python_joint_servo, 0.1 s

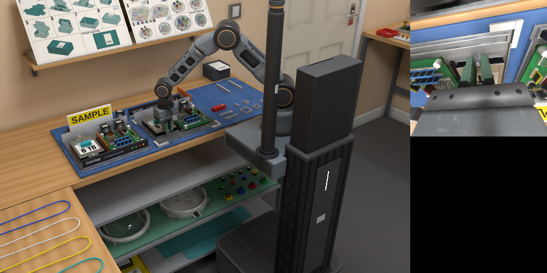R joints -51 37 100 0 43 -131, 355 369 920, -1 0 -100, -3 100 0, 13. Torso joints 536. Base. Camera -1029 1065 1810, 72 -46 -52, -55 -83 -2
arm.servo_j([-0.896, 0.644, 1.745, 0.006, 0.757, -2.279])
arm.gripper.move(0.013)
torso.move(0.536)
base.move(0.000, 0.000, 0.000)

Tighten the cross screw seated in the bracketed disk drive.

arm.servo_j([-0.897, 0.645, 1.743, 0.001, 0.759, -2.778])
